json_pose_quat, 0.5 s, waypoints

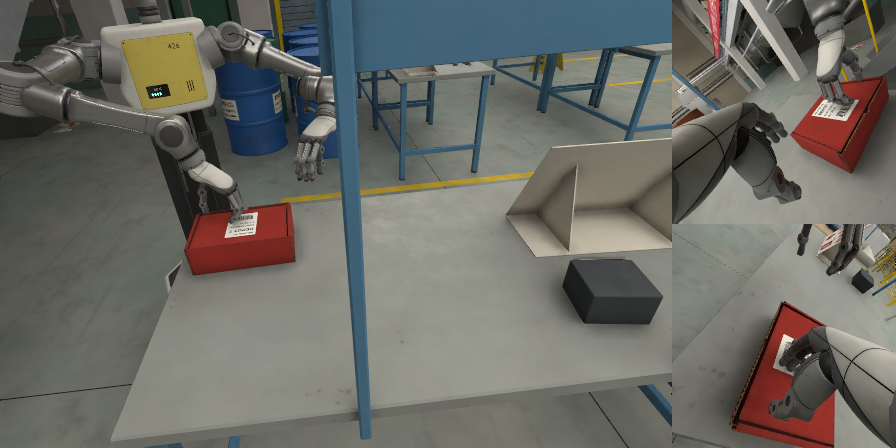R 635 -4 902, -15 -21 -97, 48 84 -26, 55, tips 13 14 134, 24 85 135, 6 85 135, -11 87 131. L 697 243 972, 17 -20 -97, -63 73 -26, 75, tips 11 -5 134, 25 -96 135, 6 -96 135, -11 -97 132. Base. Camera 1591 -94 1409, -77 34 -54, 45 89 -8
{"right": {"position": [0.635, -0.004, 0.902], "rotation": [0.044, -0.258, -0.957, 0.124], "gripper": 0.055, "thumb": [0.013, 0.014, 0.134], "index": [0.024, 0.085, 0.135], "middle": [0.006, 0.085, 0.135], "ring": [-0.011, 0.087, 0.131]}, "left": {"position": [0.697, 0.243, 0.972], "rotation": [0.046, -0.343, 0.930, -0.123], "gripper": 0.075, "thumb": [0.011, -0.005, 0.134], "index": [0.025, -0.096, 0.135], "middle": [0.006, -0.096, 0.135], "ring": [-0.011, -0.097, 0.132]}, "base": [0.000, 0.000, 0.000]}

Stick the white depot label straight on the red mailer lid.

{"right": {"position": [0.627, -0.008, 0.914], "rotation": [0.054, -0.255, -0.956, 0.131], "gripper": 0.068, "thumb": [0.012, 0.010, 0.134], "index": [0.027, 0.098, 0.135], "middle": [0.007, 0.097, 0.136], "ring": [-0.011, 0.093, 0.131]}, "left": {"position": [0.698, 0.243, 0.972], "rotation": [0.044, -0.345, 0.930, -0.121], "thumb": [0.011, -0.006, 0.133]}}
